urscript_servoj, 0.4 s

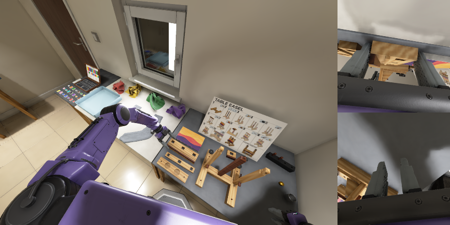R joints 131 42 -48 129 120 -43 92, 211 -463 88, 32 11 -94, -89 -31 -34, 26. L joints 83 11 21 58 45 -65 -124, 480 89 20, -27 -72 -65, 94 -35 0, 78. Torso joints 817. Base. Camera 125 18 788, 63 15 -77, 23 -97 0
servoj([2.2823, 0.7386, -0.8416, 2.2486, 2.0900, -0.7557, 1.6042]) # right
rq_move(184) # right
servoj([1.4477, 0.1952, 0.3638, 1.0105, 0.7921, -1.1404, -2.1636]) # left
rq_move(43) # left
set_torso([0.817])
set_base([0.000, 0.000, 0.0000])

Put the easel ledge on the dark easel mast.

servoj([1.4536, 0.1974, 0.3625, 1.0205, 0.7894, -1.1305, -2.1716]) # left
rq_move(88) # left
set_base([0.000, 0.000, 0.0006])
